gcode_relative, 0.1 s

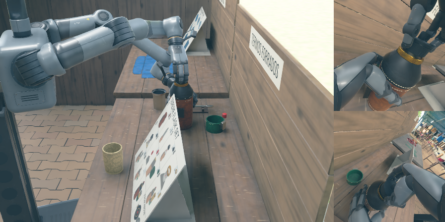R 641 -63 232, 5 2 -100, -21 -98 -3, 42, tips 8 17 122, 26 74 124, 6 77 123, -13 42 57. L 645 -55 115, -27 -82 -50, -95 31 0, 96, tips 16 13 121, 29 -106 123, 6 -98 126, -17 -97 121. Base. Camera 177 -1299 750, 27 85 -46, 95 -31 -1

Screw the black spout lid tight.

T1 G91 G1 X-0.3 Y-0.7 Z0.1 A-0.1 B0.2 C-0.6 S27.6
T2 G91 G1 X0.0 Y0.0 Z0.0 A0.0 B0.0 C0.0 S83.9
